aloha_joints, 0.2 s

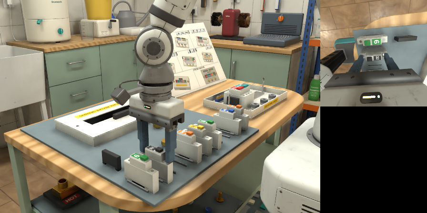R joints -39 24 129 -1 27 -50, 372 247 68, 0 -1 -100, 100 0 0, 62. Torso joints 506. Base. Camera -10 674 373, 62 -71 -34, -76 -65 -1
[-0.674, 0.426, 2.251, -0.021, 0.473, -0.877, 0.57, 0.506, 0.000, 0.000, 0.000]

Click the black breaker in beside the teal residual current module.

[-0.674, 0.426, 2.250, -0.021, 0.472, -0.877, 0.20, 0.506, 0.000, 0.000, 0.000]
